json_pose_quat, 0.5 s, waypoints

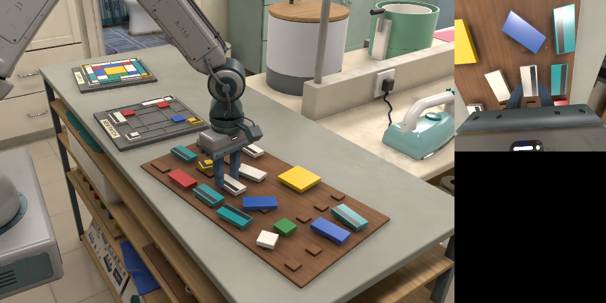R 533 -36 32, 0 0 -100, -98 -22 0, 31. Base. Camera 158 -732 561, 41 76 -51, 88 -48 0
{"arm": {"position": [0.533, -0.036, 0.032], "rotation": [0.000, -0.781, 0.624, 0.001], "gripper": 0.031}, "base": [0.000, 0.000, 0.000]}

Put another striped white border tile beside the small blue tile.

{"arm": {"position": [0.533, -0.009, 0.059], "rotation": [0.001, -0.818, 0.576, 0.001], "gripper": 0.021}}
